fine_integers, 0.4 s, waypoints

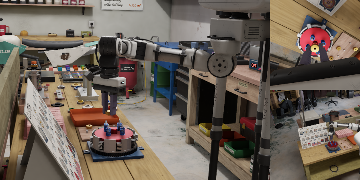R 741 34 153, 0 1 -100, 48 -88 -1, 23. Base. Camera 1221 1221 511, -43 -88 -22, -90 43 2
74087,3380,15316,-30358,-7792,32,2298,0,0,0

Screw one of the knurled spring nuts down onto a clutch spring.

74797,4690,13602,-29545,-10575,46,12,-17,-13,0
